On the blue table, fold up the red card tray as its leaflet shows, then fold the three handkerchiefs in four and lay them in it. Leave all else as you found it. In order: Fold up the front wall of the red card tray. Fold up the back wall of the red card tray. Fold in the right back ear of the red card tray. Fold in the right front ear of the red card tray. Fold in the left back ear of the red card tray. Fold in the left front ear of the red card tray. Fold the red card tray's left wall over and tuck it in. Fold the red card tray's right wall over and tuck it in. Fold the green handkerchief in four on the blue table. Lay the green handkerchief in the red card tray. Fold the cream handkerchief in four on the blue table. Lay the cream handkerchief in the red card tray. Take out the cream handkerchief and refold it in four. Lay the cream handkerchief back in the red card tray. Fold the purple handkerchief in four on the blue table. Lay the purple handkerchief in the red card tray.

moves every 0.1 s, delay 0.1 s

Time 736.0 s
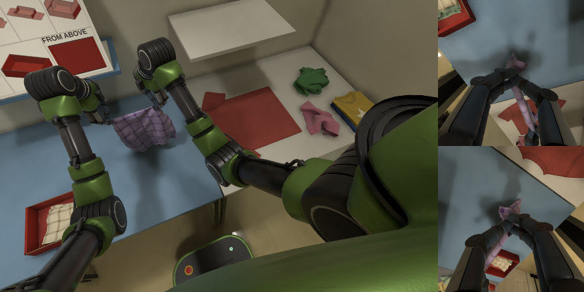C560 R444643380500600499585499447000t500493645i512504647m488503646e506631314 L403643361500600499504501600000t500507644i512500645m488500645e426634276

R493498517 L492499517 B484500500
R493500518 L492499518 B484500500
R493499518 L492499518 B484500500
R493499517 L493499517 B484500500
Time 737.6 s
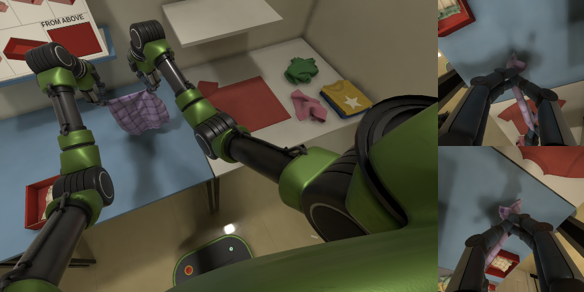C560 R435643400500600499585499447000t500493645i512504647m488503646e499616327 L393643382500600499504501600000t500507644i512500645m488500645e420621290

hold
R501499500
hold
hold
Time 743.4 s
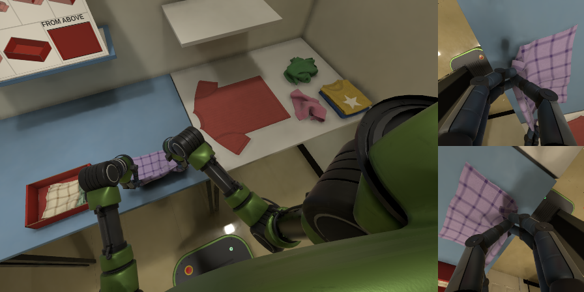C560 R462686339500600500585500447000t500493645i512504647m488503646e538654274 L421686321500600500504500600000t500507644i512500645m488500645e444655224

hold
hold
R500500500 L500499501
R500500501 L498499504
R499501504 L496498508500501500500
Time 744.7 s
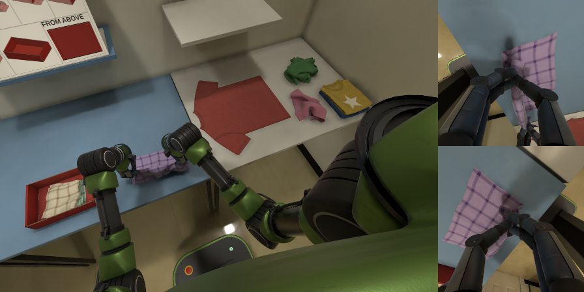C560 R459689346500600500585500447000t500493645i512504647m488503646e535654278 L416687333500600500507500600000t500507644i512500645m488500645e440654236

R495510513 L493511518500502500500
R494510513501502500500 L493511517
R494509514 L493511517501501500500
R495511512 L494512515501501500500
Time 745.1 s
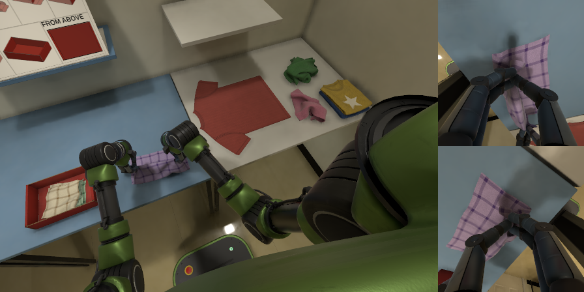C560 R457692350500600500584500445000t500493645i512504647m488503646e533653280 L414691339500600500509500600000t500507644i512500645m488500645e439653240

R496512511500501500500 L495514513
R497514510500502500500 L496515511500501500500
R497514510 L496516510
R497513509 L496515510500501501500
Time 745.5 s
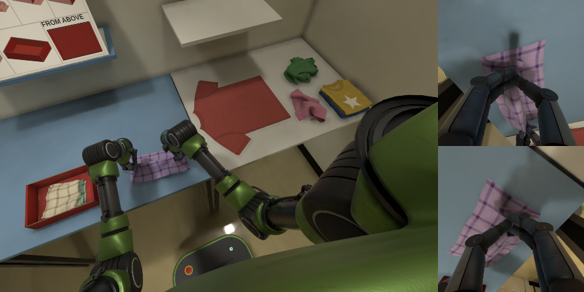C560 R456697354500600500583500444000t500493645i512504647m488503646e530652283 L412696343500600500510500600000t500507644i512500645m488500645e437652244

R497511508 L497513508
R498509506 L498510506501501500500
R499506504 L498507504501501500500
R500504501 L499504502
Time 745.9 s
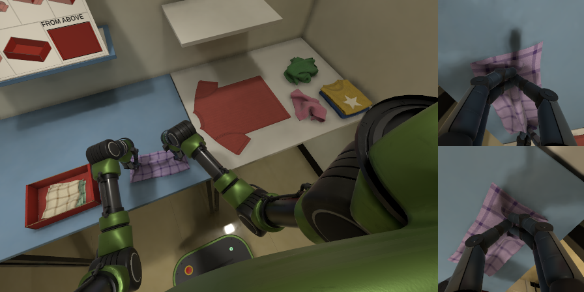C560 R455701357500600500583500444000t500493645i512504647m488503646e529652285 L411701346500600500511500599000t500507644i512501645m488500645e436651247

hold
hold
R501499499500501500500
hold
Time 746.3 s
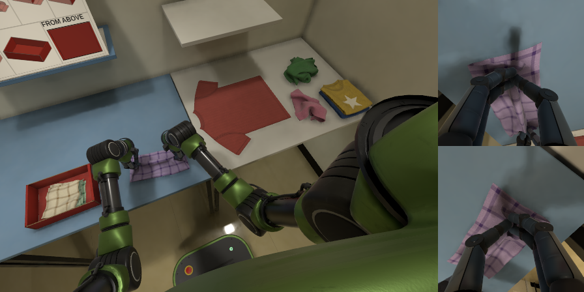C560 R454701357500600500582500443000t500493645i512504647m488503646e529652285 L411701347500600500511500599000t500507644i512501645m488500645e436651247

hold
R501499499502500500500 L500498500501500500500
R501498499504499501500 L500497500503500501500
R501497499507499501500 L500496500507500502500
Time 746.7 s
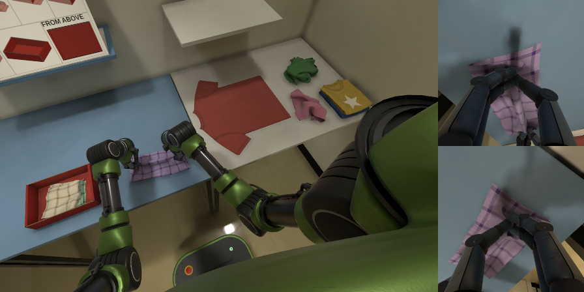C560 R454701357500600502582501443000t500493645i512504647m488503646e529652284 L411701347500600502511498599000t500507644i512501645m488500645e437651247

R501495499509499502500 L500495500509500502500
R500493499512499502500 L500493500512500503500
R501493499513498503500 L500493500513500503500
R501493498514498503500 L500493501514500503500
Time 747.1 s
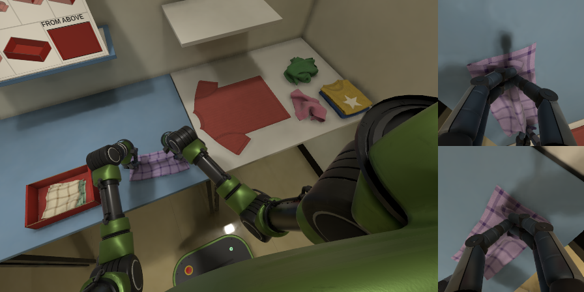C560 R454700358498599512583509445000t500493645i512504647m488503646e531653281 L410699348497599512512488599000t500507644i512500645m488500645e438652243

R501494499514498503500 L500494501514500503500
R500497502514499503500 L499497503514500503500
R499500504513500503500 L498500505513500503500
R498502505512500502500 L498502506512500503500
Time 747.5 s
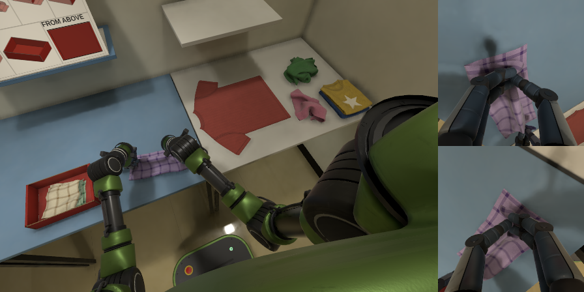C560 R454698359493595530583522449000t500493645i512504647m488503646e537654275 L410698350493595530513471595000t500507644i512500645m488500645e440654235

R498503505510500502500 L498503506510500502500
R499503504508500502500 L498503504508500502500
R499502502506500501500 L498502503506500501500
R500501501504500501500 L499500501504500501500
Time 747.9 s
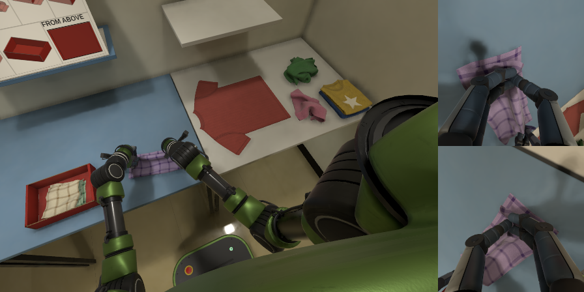C560 R453699361491591540583529452000t500493645i512504647m488503646e538654274 L409699352491591540513461591000t500507644i512501645m488500645e441654232

hold
hold
hold
R501499499
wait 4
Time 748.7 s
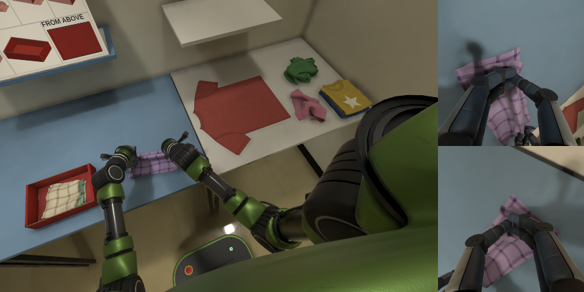C560 R453699361491591541583530452000t500493645i512504647m488503646e539654273 L409699352491591542514460591000t500507644i512501645m488500645e441654232

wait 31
R501500499 L500500499
R501501499499500500500 L500501500
R501503499 L500503500499500500500
R501504500498500499500 L500504500498500500500
R501506499498500499500 L500505500498500499500
R501506499497500499500 L500506501497500499500
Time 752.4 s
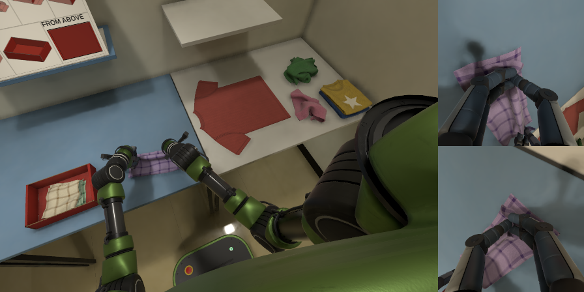C560 R453700361491591540583529452000t500493645i512504647m488503646e538654274 L409700352491591540513461591000t500507644i512501645m488500645e441654233

R501505498494500499500 L500505501494500499500
R501503498490500498500 L500504500490500498500
R501503498487500497500 L500503499487500497500
R501503498486500497500 L500502499486500497500
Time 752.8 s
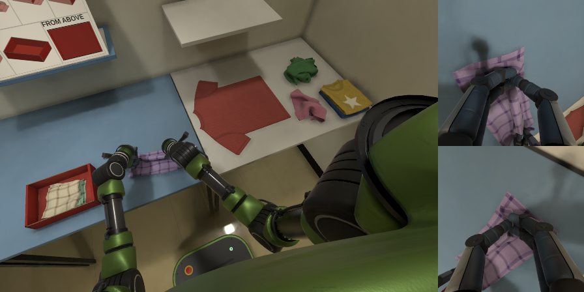C560 R453702360493594532583523450000t500493645i512504647m488503646e536654277 L409703352493594532513469594000t500507644i512501645m488500645e439653237

R501503498485500497500 L501502499485500497500
R501502498486500497500 L501502499485500497500
R501502498487500497500 L501502499486500497500
R501502498488500497500 L501502499488500498500
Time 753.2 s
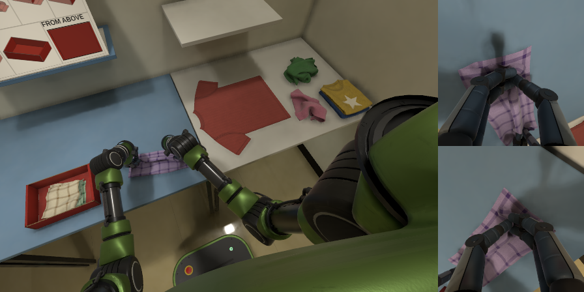C560 R453704359496598517584513447000t500493645i512504647m488503646e532653280 L409704352497598518512483598000t500507644i512501645m488500645e438652243

R501501498490500498500 L501501499491500498500
R501500498493500499500 L500500499493500499500
hold
hold
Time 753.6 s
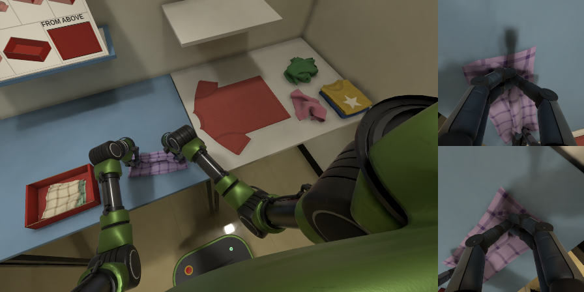C560 R454704358499600504584503446000t500493645i512504647m488503646e529652284 L409704351499600504512496599000t500507644i512501645m488500645e436650249

hold
hold
hold
R501500500498500498500 L500500500498499500500
R500501500495500496500 L500501500494499500500
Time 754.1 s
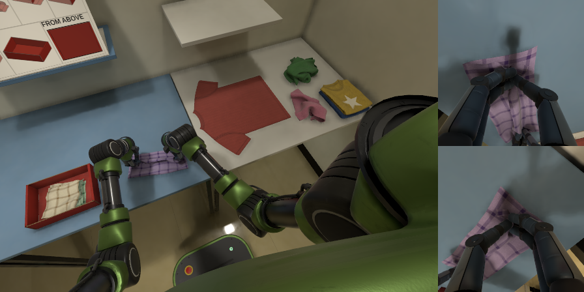C560 R454704358499600504584503446000t500493645i512504647m488503646e529652284 L409704351499600504512496599000t500507644i512501645m488500645e435650250

R500502500494500495500 L500502500493499499500
R500502500 L500503500495500499500
R501502500
hold
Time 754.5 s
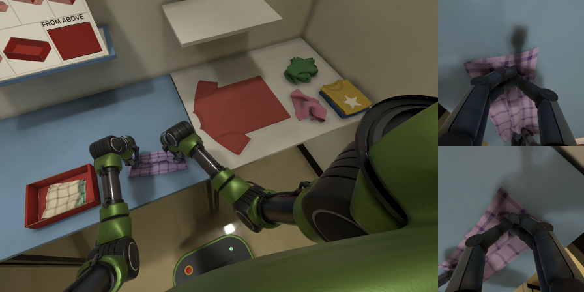C560 R453705358503600498584496446000t500493645i512504647m488503646e526651288 L409705352500600497511503599000t500507644i512501645m488500645e434649253

hold
hold
Rt500526485i500481489m500482490 Lt500477487i500514492m500516491
Rt500515491i500490493m500492494 L500501499499500501500t500487492i500504496m500506495
R501501500500500501500t500497498i500507498m500508499 L500501500t500504499i500488501m500489500
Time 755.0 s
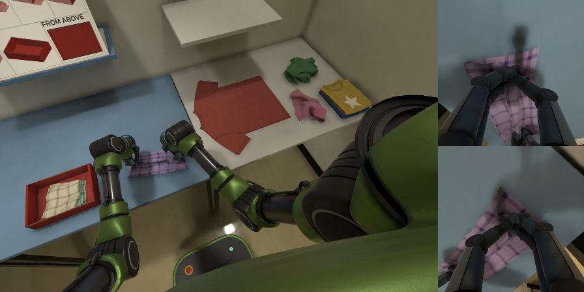C560 R453705359504600498584496446000t500493645i512504647m488503646e526651288 L409705352500600497511503599000t500507644i512500645m488500645e434649254

R501501502t500485500i500515500m500515500 L500501501t500515501i500480502m500485501
R500500503t500482501i500518501m500519501 L500500503t500518503i500480503m500481502
R499499503t500483502 L500499503t500515502m500483501
R499500503t500487501i500511501m500508501 L501500503t500511502m500490501
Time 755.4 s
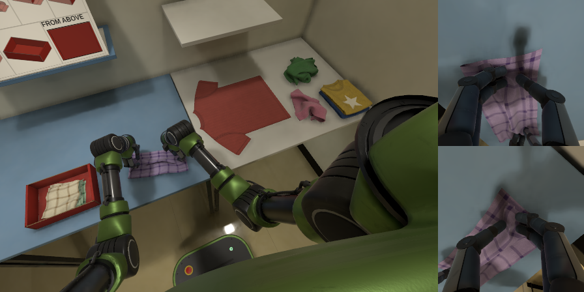C560 R453705360503600498584497446024t500479645i512520646m488520646e526650288 L409705353499600496511504599021t500520645i512481647m488482646e434648255

R499500503t500491501 L500501503t500509501i500496500m500496500
R499501504i500502500 L500501504t500507501i500496500
R499501504t500503499i500496499m500498499 L500501504
R500501503t500511498i500490498m500493498 L501501503t500502500i500501500
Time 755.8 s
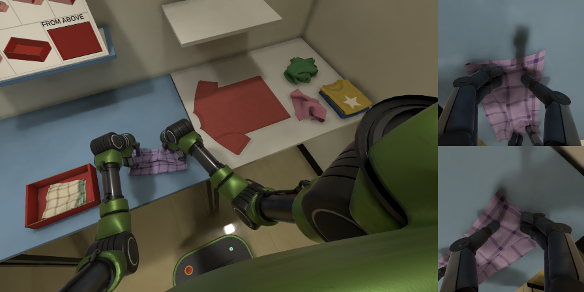C560 R453705361503600498584497446033t500473645i512524647m488522646e525650290 L408705354499600496511504599031t500526645i512477647m488478646e434648256

R500500502t500518495i500486496m500488496 L501501502t500495499i500505499m500503500
R500500502t500518494i500486496m500487496 L501501501t500490498i500509498m500506499
R500499501t500510497i500491498m500492498 Lt500487497i500510497m500509498
Rt500501501i500498501m500498501 L501500500t500491497
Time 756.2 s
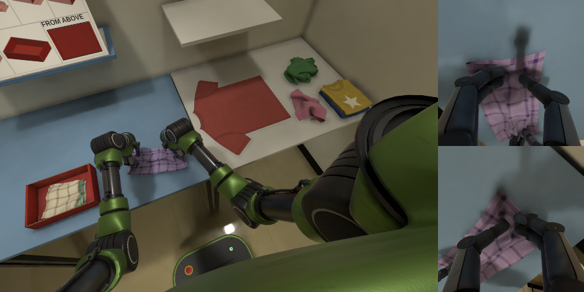C560 R453705362503600498584496446001t500492640i512510643m488509642e525650290 L409705355499600496511504599017t500518643i512484645m488483645e434647257

Rt500496503m500501502 Lt500496499i500504499m500504499
Rt500495503i500502502m500502502 Lt500501501i500501501m500500501
Rt500496503i500502502m500502502 Lt500503502i500499502
Rt500496502i500503501m500502501 Lt500504502i500498501m500498501
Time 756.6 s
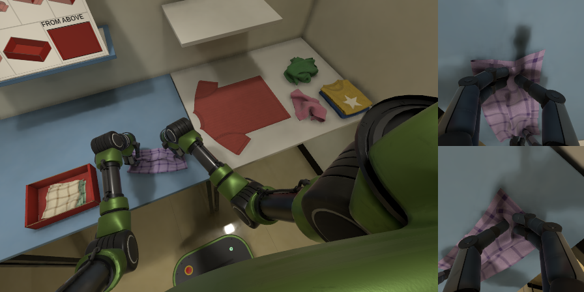C560 R453705362503600498584497446006t500488643i512511645m488511645e525650290 L409705355499600496511504599011t500514643i512488645m488486645e434647257

Ri500502501 Li500499501
Rt500498501m500501501 Lt500502501
Li500499501
hold
Rm500501500 Lm500499501
Lt500502501
Rt500498501
hold
Lt500501501
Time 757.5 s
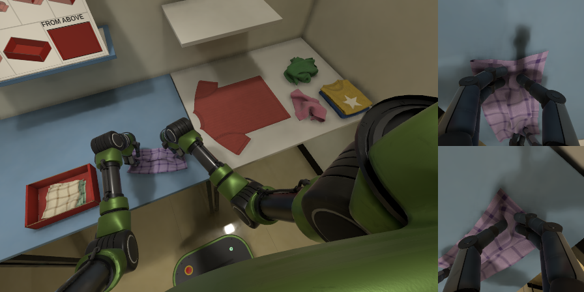C560 R453705362503600498584497446011t500485645i512513646m488514646e525650290 L409705355499600496511504599016t500517645i512486646m488483647e434647257

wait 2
L500501499501501500500
R500501500501500501500 L500501499502501500500m500501500
R500502500
hold
R500502499 L500502499t500501500
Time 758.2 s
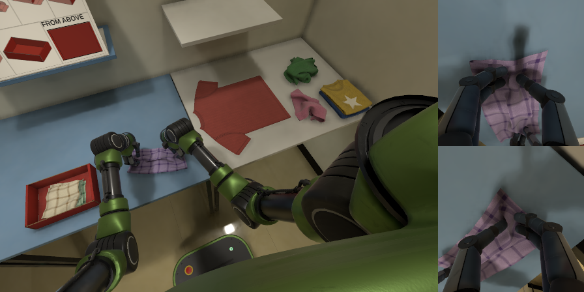C560 R452705362502600499584498446011t500485644i512513646m488514646e525650290 L409705355499600498512502599015t500517645i512486646m488484647e434648256

hold
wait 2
Ri500501501
R500502500500501500500t500495501i500504501m500503501 L500501500500498499500t500504501i500496501m500496500
R499501500t500491501i500509501m500508501 L500501501500496499500t500510501i500489501m500490500
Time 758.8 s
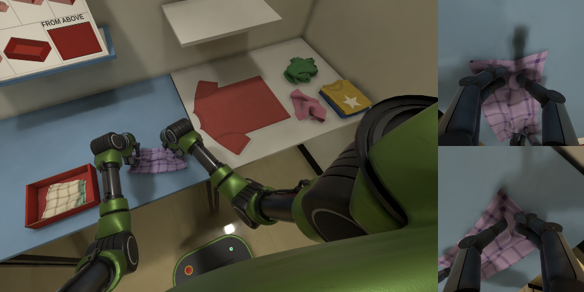C560 R452705362502600499584498446011t500485644i512513646m488514646e525650290 L408705355499600498512502599015t500517645i512486646m488484647e433648257

R499502500500502500500t500488501i500512500m500512500 L500501502500495499500t500514501i500484500m500486500
R499502501500503500500t500489501i500512500m500511500 L500501502500495500500t500513500i500484500m500488500
R499502501500503500500t500490501i500510500m500510500 L500501503500494500500t500512500i500486500
R498502501500503500500t500491501i500507500m500507500 L500501503500494500500t500510500i500490500
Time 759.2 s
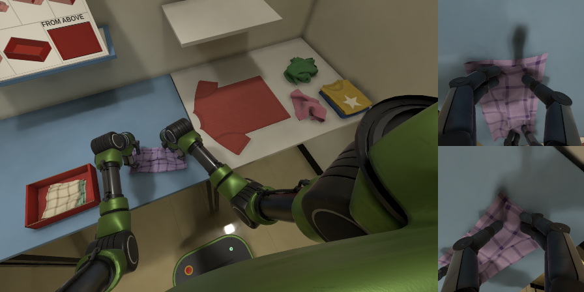C560 R452705363501600499583498444030t500477645i512524646m488524646e525650290 L408705356500600498506502600040t500528645i512472646m488471647e433648257

R498502501500503500500t500492501i500505501 L499501504500494500500t500508501
R498502501t500493501 L499501503500495500500
R499502501500503500500t500500501i500499500m500499500 L499501503500495500500t500499500i500501500m500502499
R499502501t500507499i500495499m500494499 L499502503500495500500t500493499i500506500m500505499
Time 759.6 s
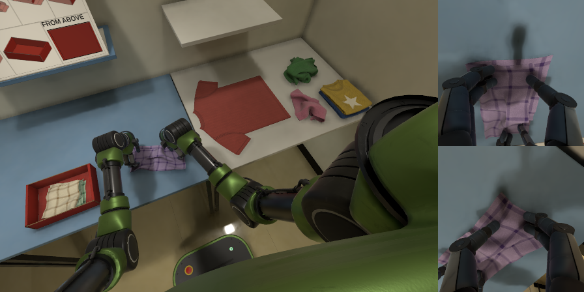C560 R451705363501600499581499441039t500472645i512528646m488529646e524650290 L408705357501600499499501600050t500534645i512465646m488469647e433647258

R499502501500502499500t500512497i500491498m500490498 L499502502500495500500t500487498i500510499m500509499
Rt500513496i500490498m500490498 L500501501t500487497i500511498m500509498
R500501500500501500500t500507498i500493499 L500501500t500492499i500508499m500507499
Rt500501501i500497501m500498501 L501501500
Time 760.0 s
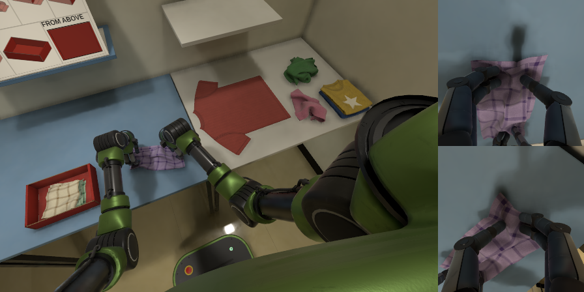C560 R451706363502600499579498439018t500484642i512520644m488520644e524649290 L408705358501600499494501600029t500522643i512474645m488478645e434647258

Rt500498502i500500501 Lt500501502i500502501m500501501
Rt500497502i500501501m500501501
Rm500501501 Li500500501
Rt500498501i500502501 Lt500502501m500500501
Li500500501
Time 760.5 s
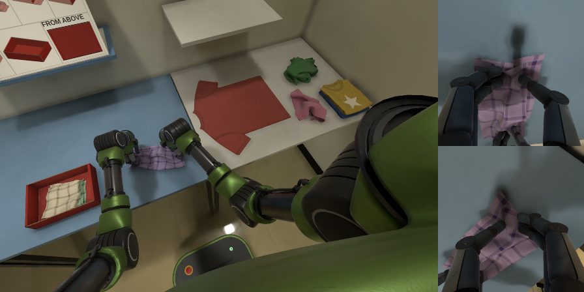C560 R451705364501600499579499439019t500482644i512519645m488519646e524649291 L408705358501600499494501600026t500521644i512477646m488480646e434647259

R500501499500500499500t500498501i500502501m500502501 L500502499499500500500
R500500500498499497500t500498501 L500501499495500500500t500502501m500499500
R500500500495498494500t500497501i500502501 L501500500491499500500t500503501m500497500
R499500501493498491500t500496501 L501500501488499500500t500503501
R499500501492499489500t500496501 L500500501487500500500t500503501
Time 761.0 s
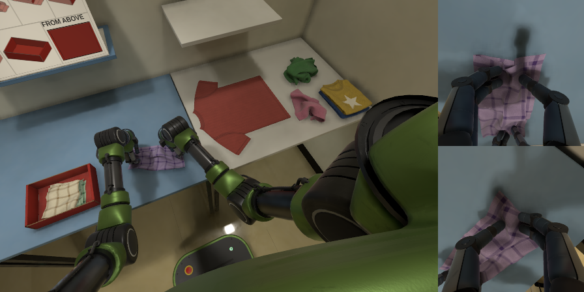C560 R450705364507600495580491440021t500482644i512520646m488520646e520648294 L408705359501600491494509599027t500522644i512477646m488478646e433645263

R500501500493500490500t500495501 L500501500488500500500t500504501
R501501500494500493500t500494502 L499501500491500500500
R503502500t500494502 L498502499494500500500t500505502
R505502500t500493502 L497502498
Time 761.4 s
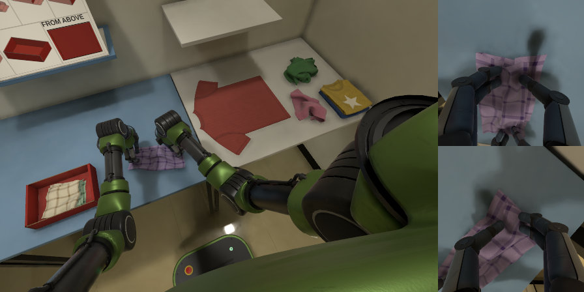C560 R450705364516598488579480442023t500481644i512521646m488520646e516645298 L407704359501598480494520598028t500522644i512477646m488477646e431641270

R506502501t500493502 L495502498t500506502
R507502501 L495502498t500506502
R507502501t500494502 L494502498t500506502
R507502501t500495502 L494501498t500506502
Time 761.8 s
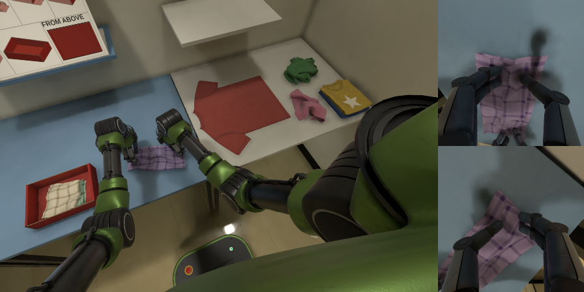C560 R452704365516598488579480442026t500478645i512521646m488520646e516645299 L406704359501598480494521598029t500523645i512477646m488477646e431641270

R507502501 L494501498t500506502
R507502501 L494502498t500506502
R507502501 L494502498
R507502501t500499501 L495501498
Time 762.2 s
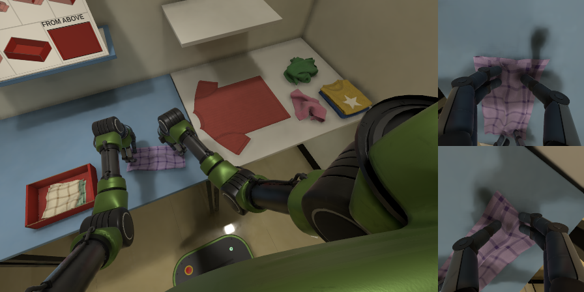C560 R453704365516598488579480442028t500475646i512521646m488520646e517645298 L405704359501598479494521598031t500525646i512477646m488477646e430640270

Rt500500501 L496501498
R505503500t500502500
hold
Rt500503499
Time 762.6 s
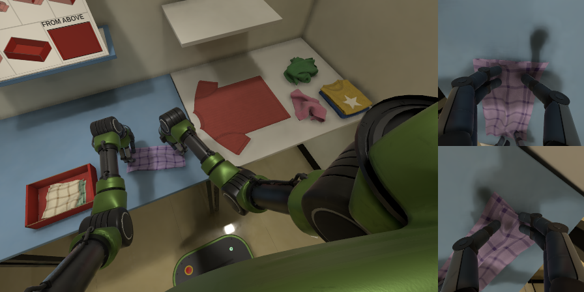C560 R455704365515598488579480442029t500474647i512521646m488520646e518646298 L404704358501598479494521598032t500526646i512477646m488477646e430640270

Rt500504499 Lt500503500
hold
R503502499t500505499
Rt500500499i500505500m500506500 L499501499
R503500499t500490499i500514500m500514500 L499499499t500502500
R503497499t500487499i500514500m500514500 L499496499
